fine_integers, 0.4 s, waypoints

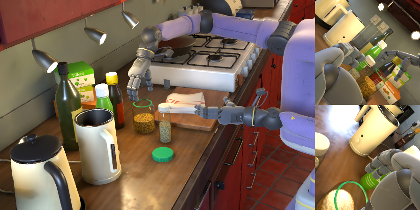R 499 -576 151, 1 0 -100, 100 9 1, 82, tips 17 -9 105, 26 89 107, 7 89 107. L 414 -344 131, -28 -96 1, -96 28 0, 83, tips 17 22 99, 26 -103 100, 7 -103 100. Camera 1391 261 666, -69 -59 -42, -63 77 -5
49904,-57573,15051,21180,23118,126,8227,1674,-906,10457,2632,8880,10672,718,8880,10672,41390,-34388,13059,9923,-13221,10059,8260,1685,2171,9855,2632,-10267,9984,718,-10267,9984

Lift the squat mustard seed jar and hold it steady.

49894,-57808,11829,21190,23116,127,8260,1699,-966,10442,2632,8953,10669,718,8864,10672,41386,-34387,13062,9922,-13220,10058,8260,1651,2164,9811,2632,-10271,9977,718,-10271,9977
